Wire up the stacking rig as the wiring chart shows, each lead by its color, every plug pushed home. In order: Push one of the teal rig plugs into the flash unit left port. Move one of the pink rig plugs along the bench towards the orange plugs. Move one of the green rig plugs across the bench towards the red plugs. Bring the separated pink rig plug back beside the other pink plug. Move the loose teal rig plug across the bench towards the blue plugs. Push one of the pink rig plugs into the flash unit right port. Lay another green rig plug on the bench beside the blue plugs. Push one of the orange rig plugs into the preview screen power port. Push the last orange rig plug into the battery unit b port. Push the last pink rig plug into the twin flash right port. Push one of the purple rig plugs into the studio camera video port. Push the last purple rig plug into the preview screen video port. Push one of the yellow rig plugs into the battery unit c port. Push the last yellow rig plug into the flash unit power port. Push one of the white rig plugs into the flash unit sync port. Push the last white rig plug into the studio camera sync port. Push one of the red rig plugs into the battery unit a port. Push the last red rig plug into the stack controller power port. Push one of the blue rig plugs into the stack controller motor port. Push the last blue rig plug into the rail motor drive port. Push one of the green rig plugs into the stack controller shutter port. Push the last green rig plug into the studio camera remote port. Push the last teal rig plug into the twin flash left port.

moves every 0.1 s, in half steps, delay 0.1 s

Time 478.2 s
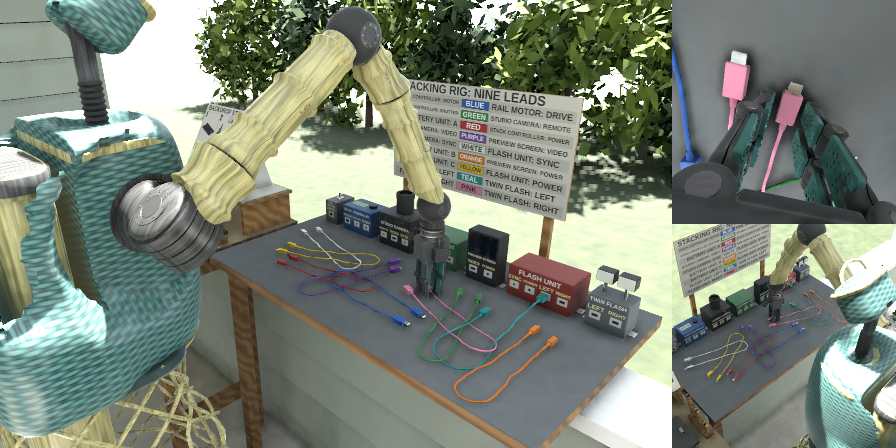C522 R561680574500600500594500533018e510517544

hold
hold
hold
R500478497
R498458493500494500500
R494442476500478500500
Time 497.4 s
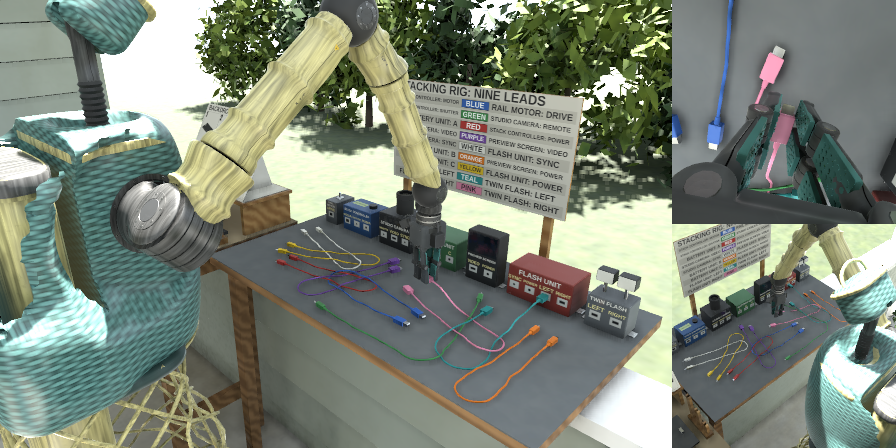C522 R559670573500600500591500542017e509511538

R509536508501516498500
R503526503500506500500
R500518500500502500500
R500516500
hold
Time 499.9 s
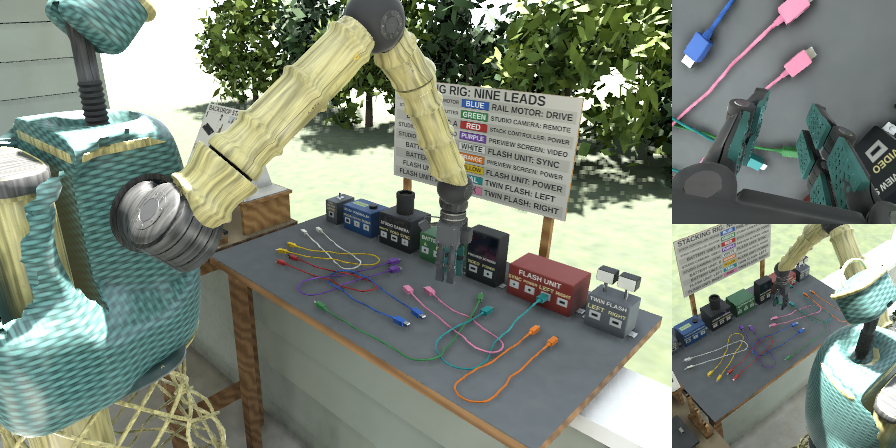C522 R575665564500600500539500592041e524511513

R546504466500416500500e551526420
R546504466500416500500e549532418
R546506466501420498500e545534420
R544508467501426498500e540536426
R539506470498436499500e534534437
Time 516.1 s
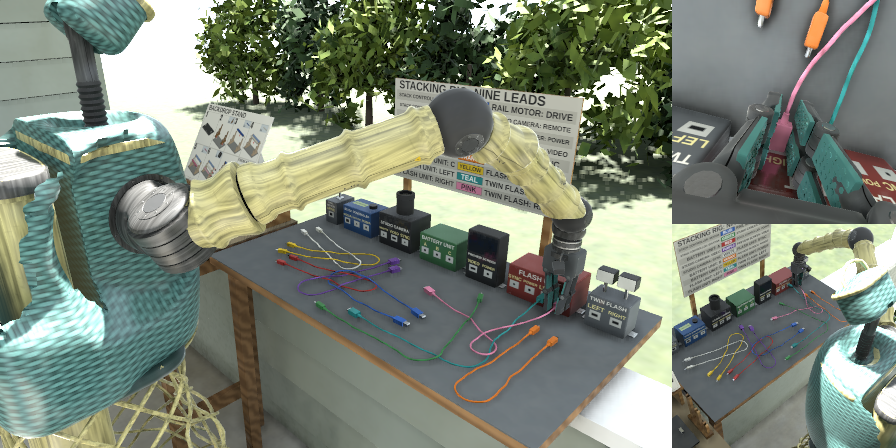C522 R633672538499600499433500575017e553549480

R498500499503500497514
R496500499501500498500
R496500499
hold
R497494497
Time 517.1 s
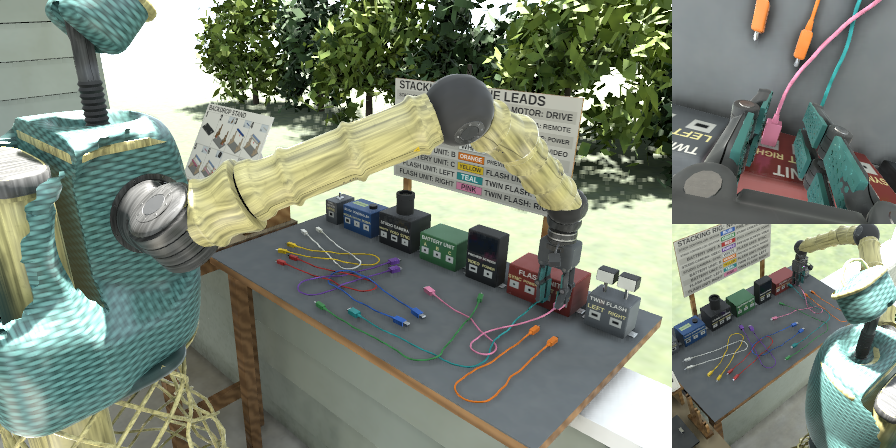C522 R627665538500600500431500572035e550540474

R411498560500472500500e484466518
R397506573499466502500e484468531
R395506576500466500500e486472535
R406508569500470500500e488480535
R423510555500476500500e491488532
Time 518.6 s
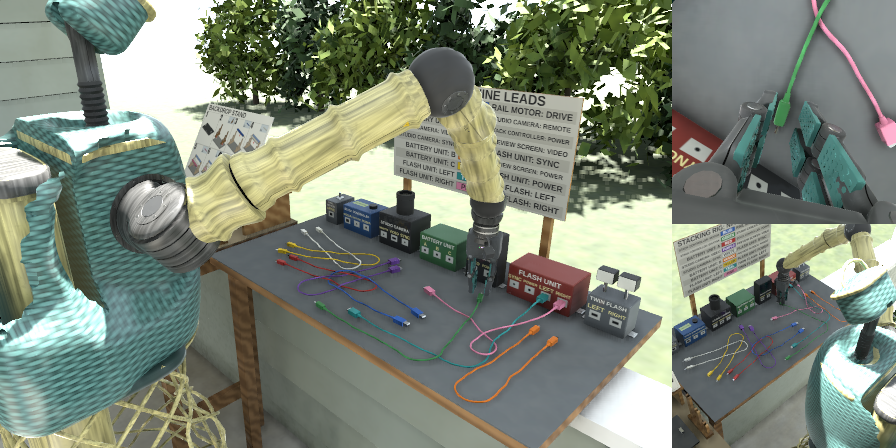C522 R593674563500600500409500541025e546534488

R500518500
R500516500
R500516500
R498516499
hold
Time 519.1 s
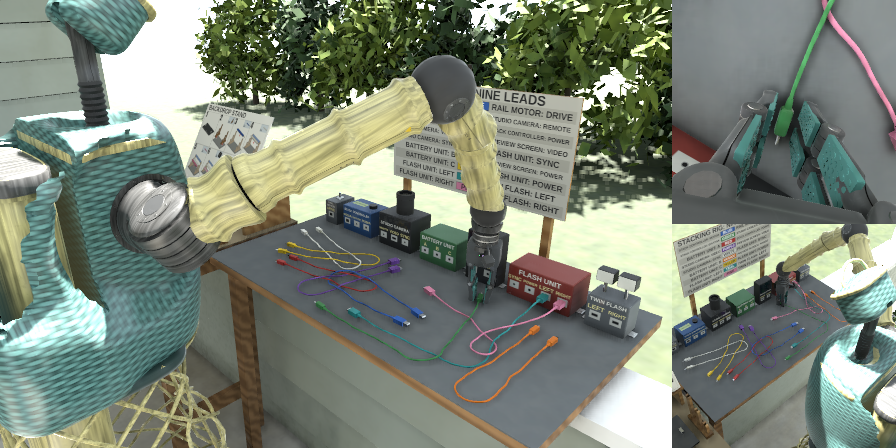C522 R593679563500600500409500541025e547537490

hold
R499498502500500500475
hold
hold
hold
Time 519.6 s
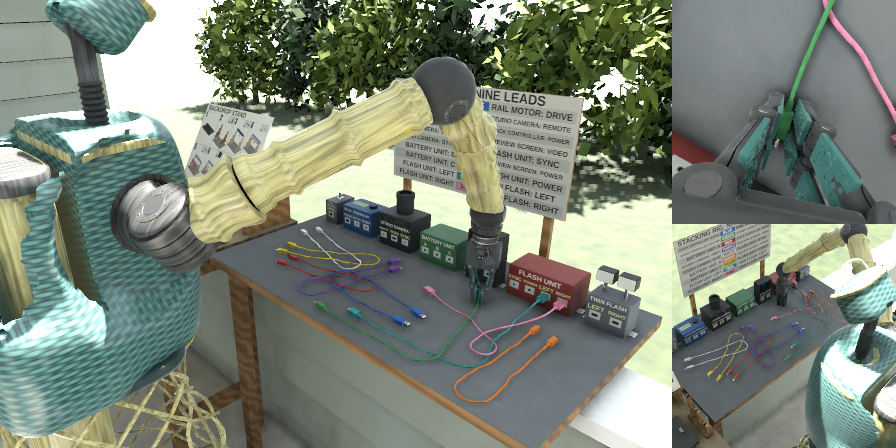C522 R593680563500600500409500541013e547537490

hold
hold
R497480500
R496458499e491476479
R487438494e486462470
R476432488500494500500e480454465
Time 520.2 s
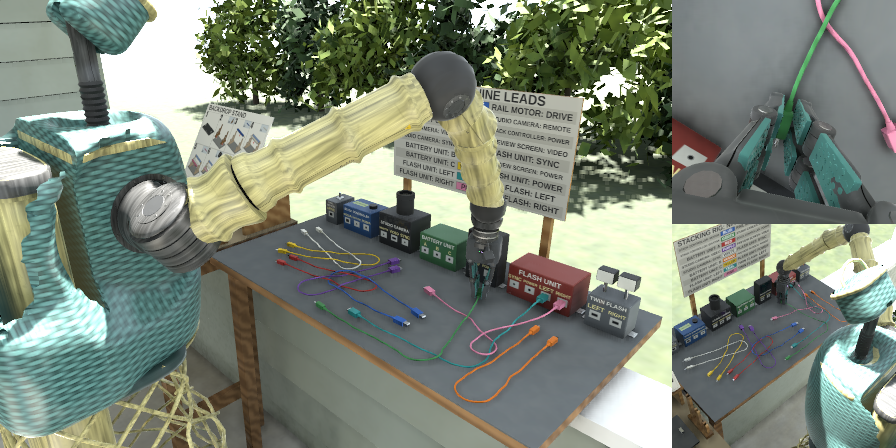C522 R592672562500600500409500541012e545532486

R461442484500476500500e482458460
R449456485500456500500e485468456
R444466486499442502500e491478452
R441474486499434502500e494488449
R439476485499430502500e495492448
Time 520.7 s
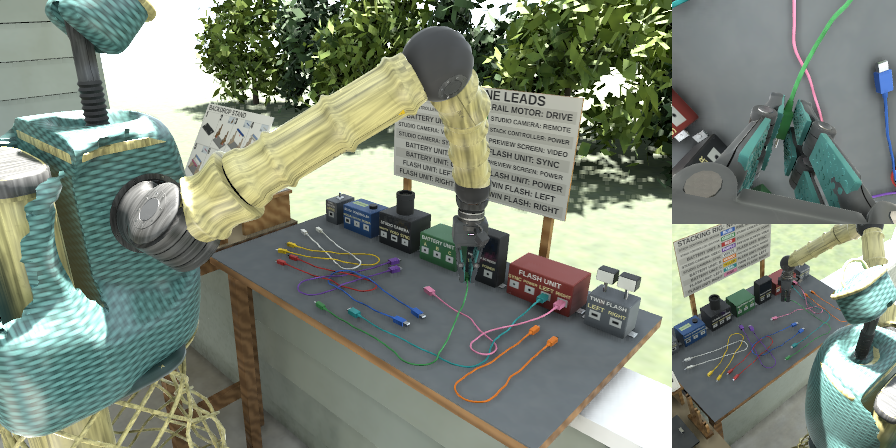C522 R579660558500600500400500499012e541524474

R439478482499430502500e495494448
R442484479500430500500e498500448
R444492473500428500500e500506445
R449502464499428502500e503512444
R453508459499428502500e503518442
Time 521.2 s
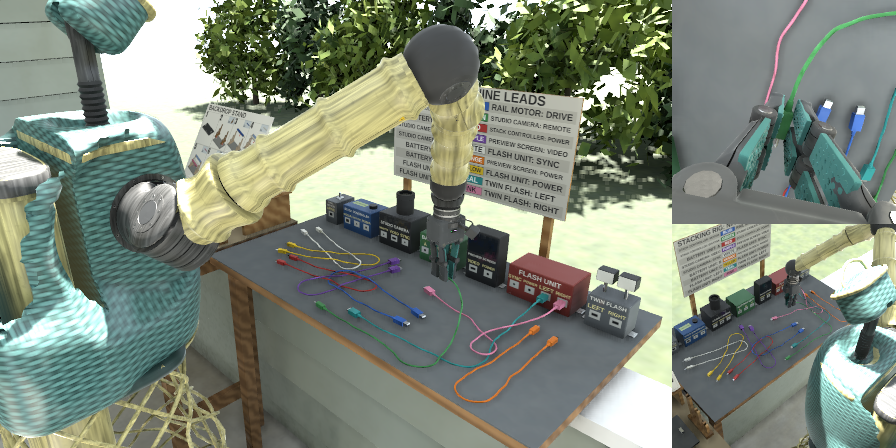C522 R563657550501600500423501436012e541524459

R454514458499430502500e503522442
R454514455499430502500e502522443
R457516455500430500500e502522443
R461522453500428500500e503526444
R469528450499430502500e503532447
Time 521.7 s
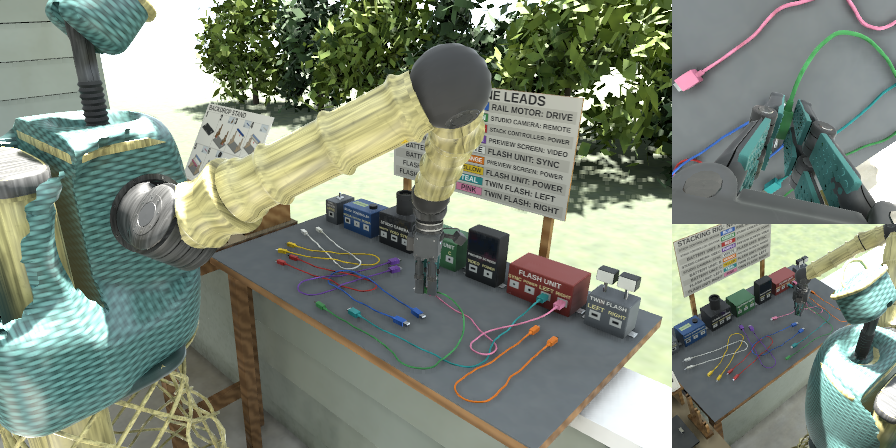C522 R552661538501600500480501402012e541530443

R475534449499432502500e502534449
R482538450499434502500e502536452
R487540451500440500500e501534459
R489538461500452500500e502528467
R494534471500464500500e503522481
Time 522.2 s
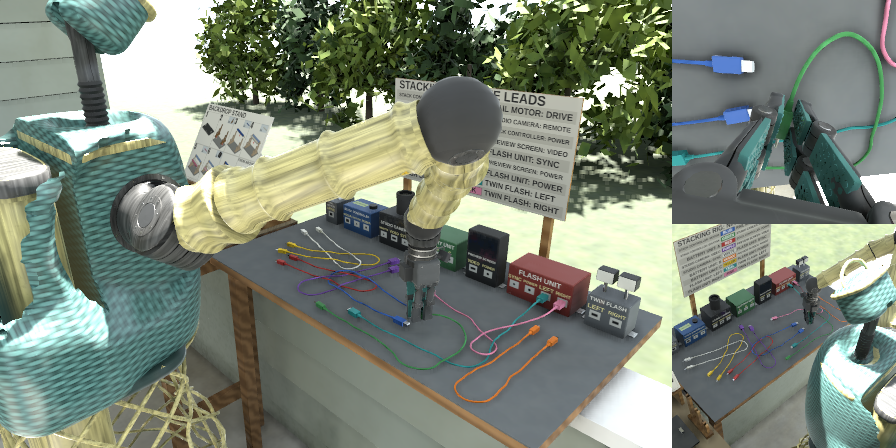C522 R547672525500600500537500407012e542539431

R494528482500478500500e504516493
R496522489498490499500e505514497
R497518495498496499500e506510502
R497514497500498500500e505506504
R498508499
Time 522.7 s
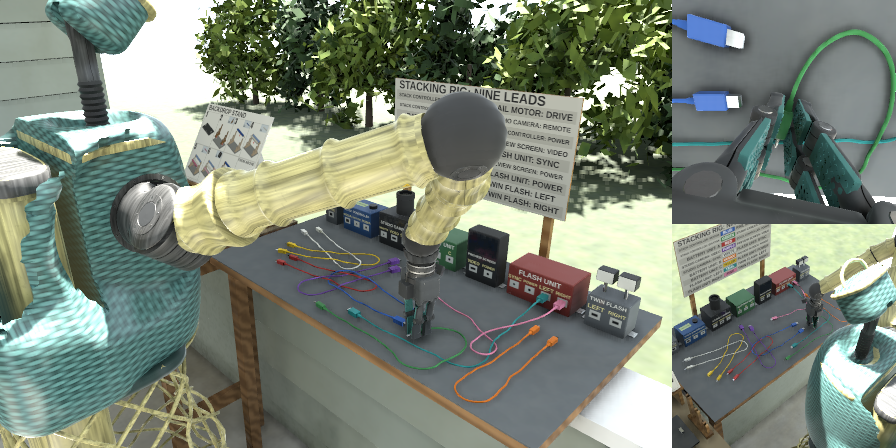C522 R547678522500600500548500412012e543543430

hold
hold
hold
R499500502500500500515
hold
hold
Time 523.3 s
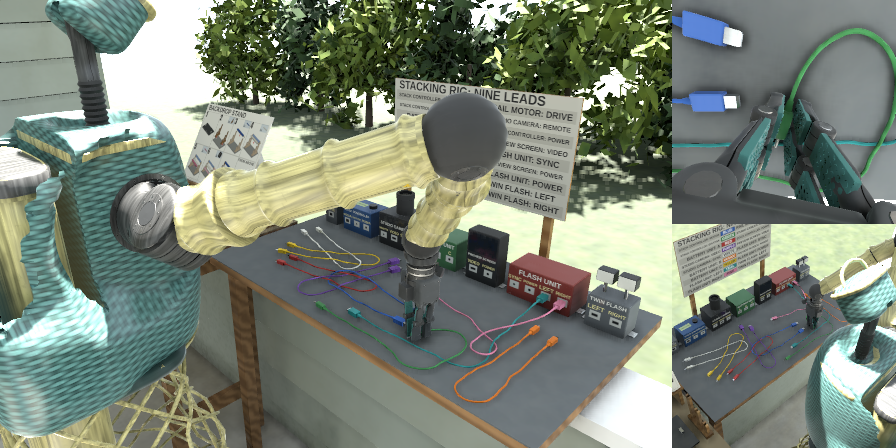C522 R547678522500600500548500412016e543543430

R500498500
R500486500
R499464502
R500448500500502500507
R503444500500508500500e480484472
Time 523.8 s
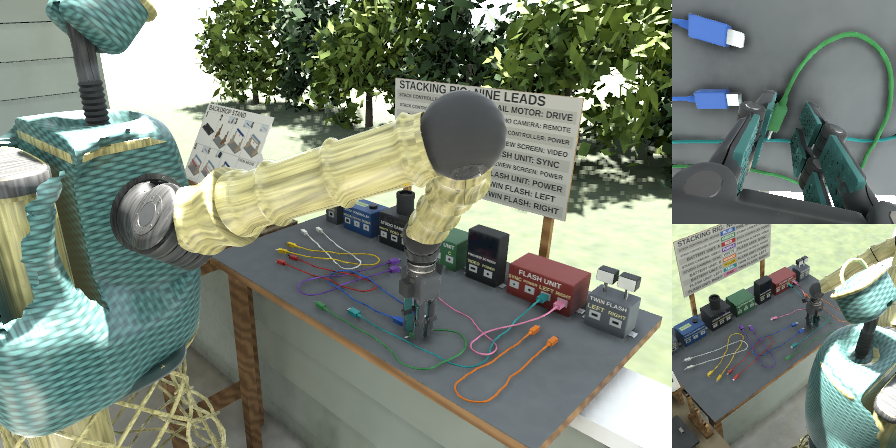C522 R547673522500600500548500412031e540540427

R515456497499522502500e484490476
R535472493499542502500e491494487
R553486490499564502500e495496493
R564494490499580502500e498498499
R569496488500586503500e500498503
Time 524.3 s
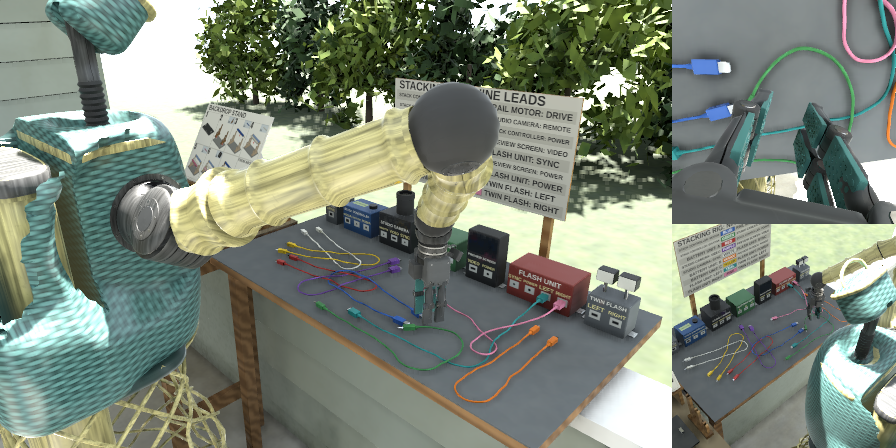C522 R556665520499600500510500401035e538539423

R571500488500588503500e502498504
R573502486500590503500e502496510
R571502488502590501500e502494513
R571502488500588500500e504494514
R571502488500590500500e504494517
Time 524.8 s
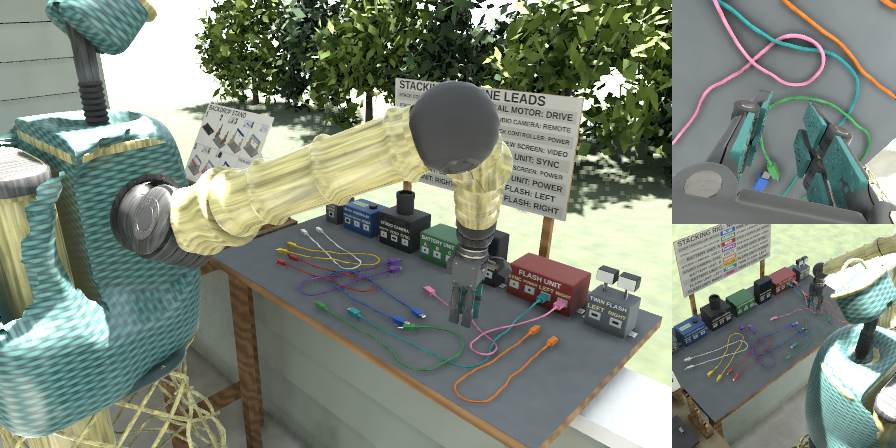C522 R576665516497600503432500427035e539538425

R570504486503590500500
R571502488503590500500
R573500486503590500500e505486531
R571502488501588498500e507488532
R570504486503588497500e508486539
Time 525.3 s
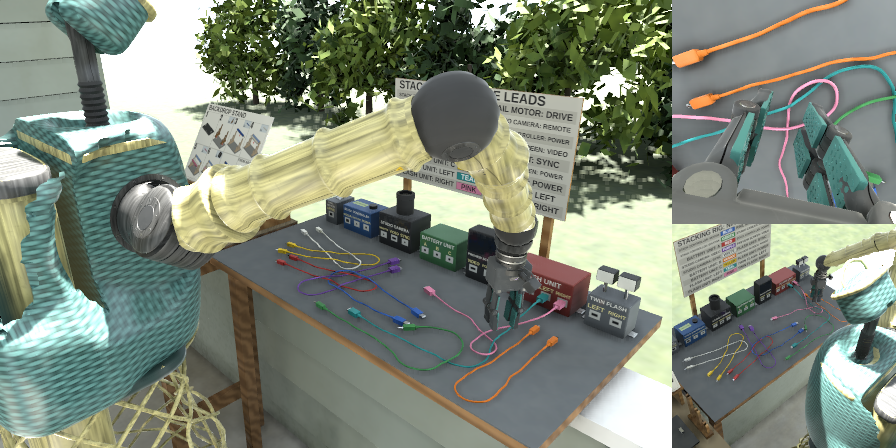C522 R596666513500600507400499504035e540535432

R571504488503586497500e508484546
R566504488503578497500e508488546
R556504490500566497500e507492543
R543506490500548497500e508496536
R532508493501530498500
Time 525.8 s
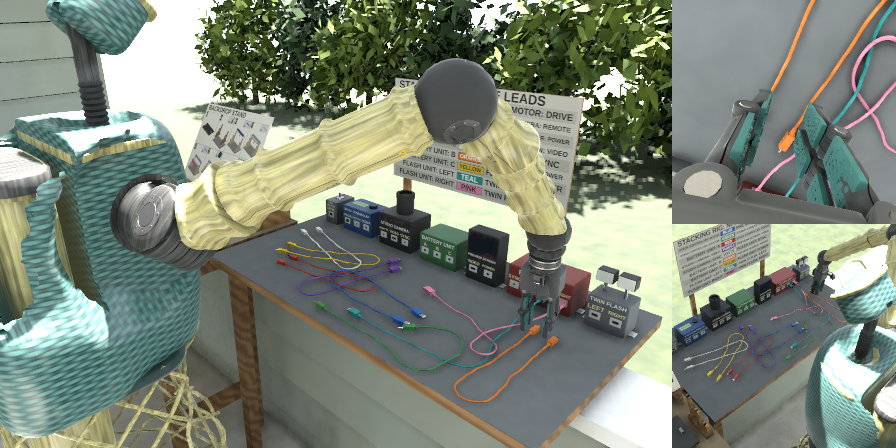C522 R613668509506600506427500569035e543533443

R518508497501516498500
hold
hold
hold
hold
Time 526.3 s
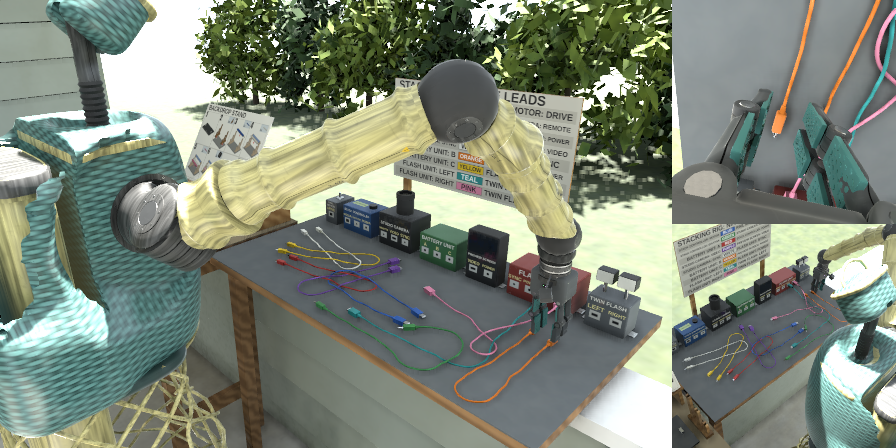C522 R617669509507600507435500576035e543534445

R498514499500498500492
R497526497
R497530497
R497524500
R499518502
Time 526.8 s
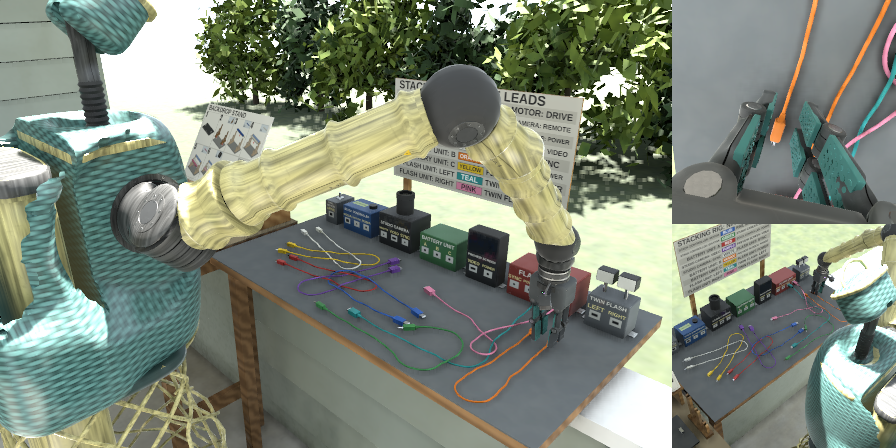C522 R617675508507600507434500576027e545537446

R499514502
R500512503
R499512502
R500508500
R500504500
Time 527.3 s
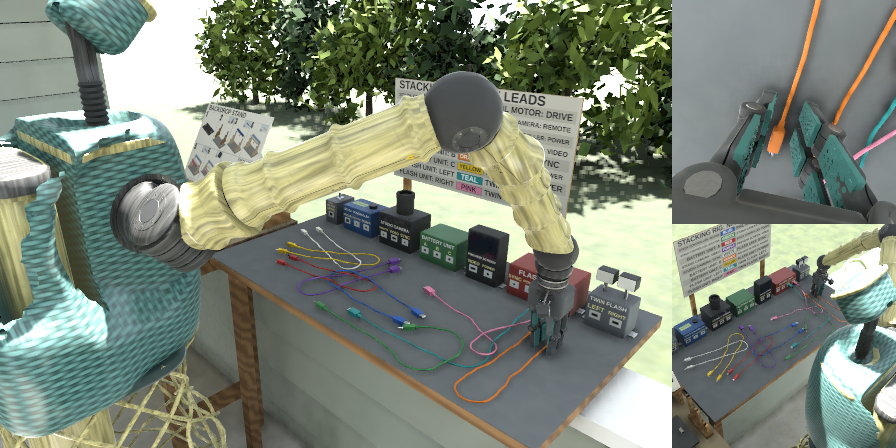C522 R617679508507600507434500575027e546539448

hold
hold
R499498502500500500473
hold
hold
hold
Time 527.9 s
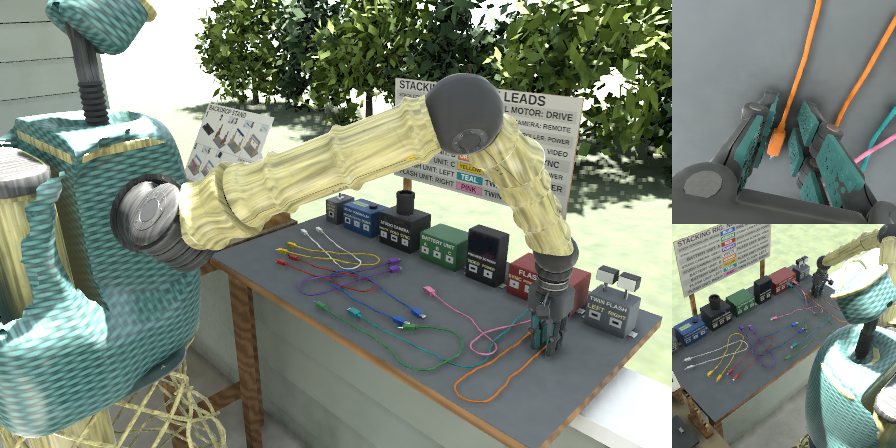C522 R617679508507600507434500576012e546539448

hold
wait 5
R500478500
R500454500e486478483
R496432502e479466479
R492420506e475458483
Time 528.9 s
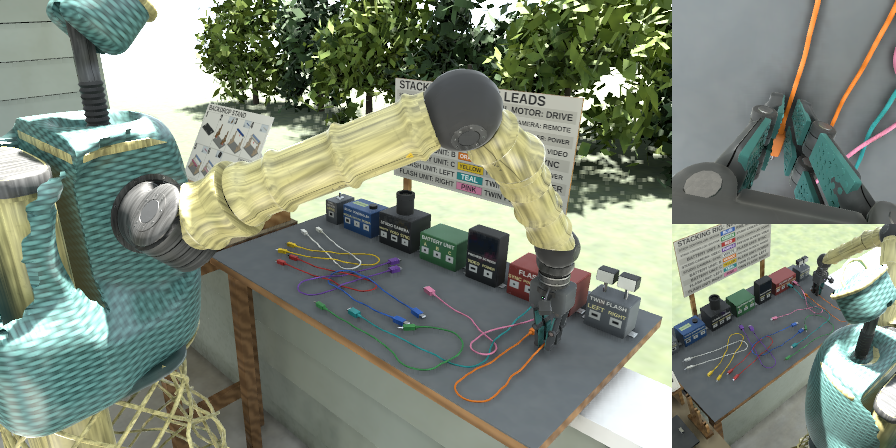C522 R617673508507600507434500576012e544534445

R481420528e476454500
R467430553e477452520
R450440579e480450541
R439446595e481448555
R432464606500498500500e485456569
